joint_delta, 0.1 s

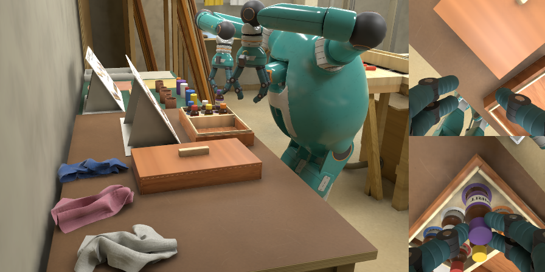R joints 105 61 -74 135 91 -78 -36, 348 -75 130, 14 14 -98, -70 71 0, 14, tips 0 -15 145, 12 15 146, -12 17 147. L joints 102 99 -69 118 -69 94 0, 386 339 212, 1 -1 -100, 72 -70 1, 37, tips 0 28 146, 12 -26 147, -12 -26 147. Torso joints 454. Base. Camera 815 1406 502, -25 -91 -34, -97 26 0

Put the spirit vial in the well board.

R500501500500500500499486t500515494i500487495m500486495 L500500500500500500500501i500500500m500500500 B500500500
